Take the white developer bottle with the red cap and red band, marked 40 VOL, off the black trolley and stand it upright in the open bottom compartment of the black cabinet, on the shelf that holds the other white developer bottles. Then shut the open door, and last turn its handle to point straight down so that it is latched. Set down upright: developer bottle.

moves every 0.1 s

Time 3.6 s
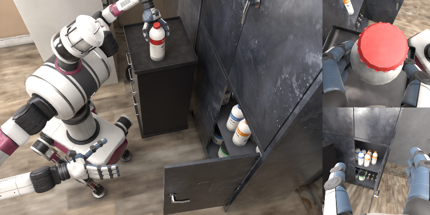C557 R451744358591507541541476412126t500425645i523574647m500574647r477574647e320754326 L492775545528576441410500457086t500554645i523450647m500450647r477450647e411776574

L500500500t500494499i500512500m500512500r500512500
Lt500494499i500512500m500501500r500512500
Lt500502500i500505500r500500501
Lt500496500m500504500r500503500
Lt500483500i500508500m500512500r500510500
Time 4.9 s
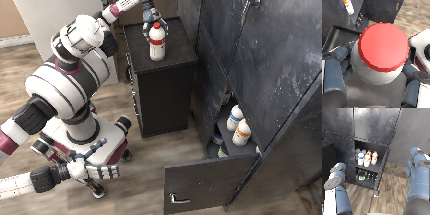C557 R451744358591507541541476412126t500425645i523574647m500574647r477574647e320753326 L492775546528576441410500457077t500549645i523459647m500455647r477457647e411776574

R514506503494498501500 L499484500499499500500
R524510503491497502500 L503474494
R530514502488496503500 L509470485e519486510
R535516500487495503500 L516472474500499500500e525486511
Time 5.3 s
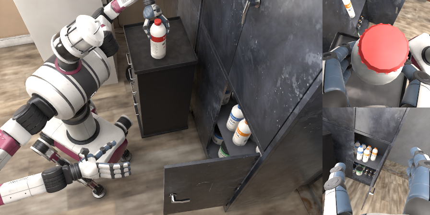C557 R462749359588516544547465419126t500425645i523574647m500574647r477574647e330744319 L495765542528576441410500456077t500549645i523459647m500455647r477457647e415772577

R537517498487495503500 L523479464500496500500e527486510
R535516496487495502500 L526486458500494499500e525486509
R535516494487494502500 L527492456499493499500e527487507
R536516493487494502500 L528497455499493500500e528486507
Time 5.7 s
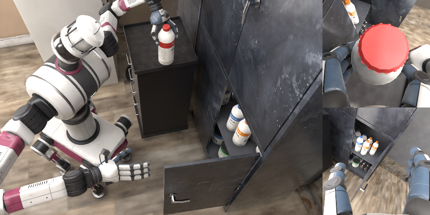C557 R477756358584527547555452431126t500425645i523574647m500574647r477574647e349733312 L506761524533576444414500449077t500549645i523460647m500455647r477457647e426766581

R536517493487493501500 L528500455499493500500e530485506
R534517493488493500500 L527502456500493499500e534485504
R533517492488493500500 L527504456500492499500
R534516492488492500500 L527507457499492499500
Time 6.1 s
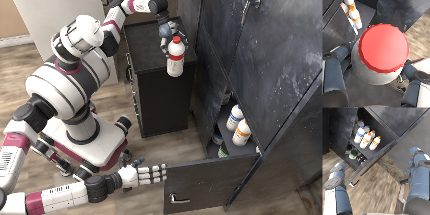C557 R490762356579535550561443445126t500425645i523574647m500574647r477574647e367731310 L517763508538576447419500441077t500549645i523460647m500455647r477457647e441758582

R534517492489492500500 L527509457499493499500
R534517492489491500500 L527511457500493499500
R533516492489491499500 L527512457500492499500
R532516492489491499500 L526514458499492499500
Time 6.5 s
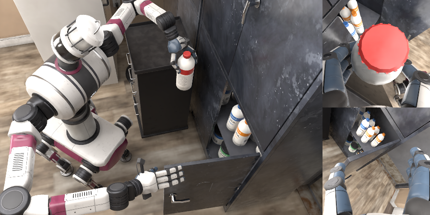C557 R504770353572544554567435464126t500425645i523574647m500574647r477574647e384734310 L528769489543576452426500433077t500549645i523460647m500455647r477457647e460749580

R532517493490491499500 L526515459499492499500
R532516494490490498500 L526517460500492499500
R531516495490490498500 L526519460500493499500
R530517495490490498500 L525521460500493499500
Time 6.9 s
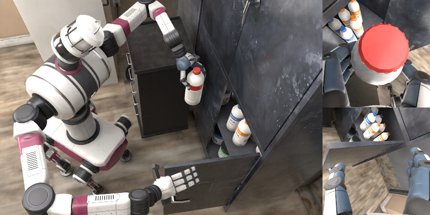C557 R520778350563551558569429487126t500425645i523574647m500574647r477574647e401738315 L541779470548576457434499425077t500549645i523460647m500455647r477457647e480743570

R530518497491489498500 L525522462500492499500
R529518499491489498500 L525523462500492498500
R529518500491489498500 L524525463500492499500
R526516502492490498500 L522523467499493499500
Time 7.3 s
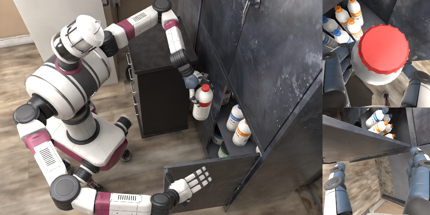C557 R532785350555557561568427508126t500425645i523574647m500574647r477574647e419743324 L551791454553576463443499418077t500549645i523460647m500455647r477457647e498740554

R522514504493492498500 L519520472499494499500
R516511505494494498500 L514516479500495498500
R511508505496495499500 L510511485
R506505503498497500500 L507505492500498499500
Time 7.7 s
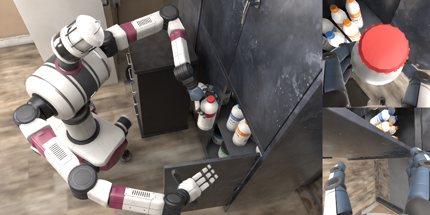C557 R538790352550560562565427519126t500425645i523574647m500574647r477574647e431746334 L557798445556576466448500415077t500549645i523460647m500455647r477457647e507740542

R502502502499499500500 L503500497
Le500504501
hold
hold
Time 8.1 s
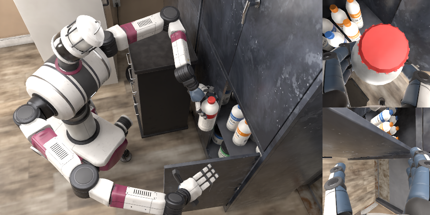C557 R538790352550561562565427520126t500425645i523574647m500574647r477574647e432747335 L557799445556576466449500414077t500549645i523460647m500455647r477457647e508742541

hold
hold
hold
L499496501
R499499500
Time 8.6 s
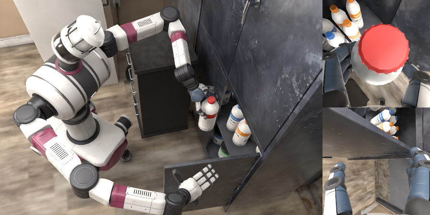C557 R538790352550561562565427520126t500425645i523574647m500574647r477574647e432747335 L558799445556576466449500414077t500549645i523460647m500455647r477457647e508742541

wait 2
R499500500
hold
R499501500 L499498500
R499508500e501503496 L499505500e502500499
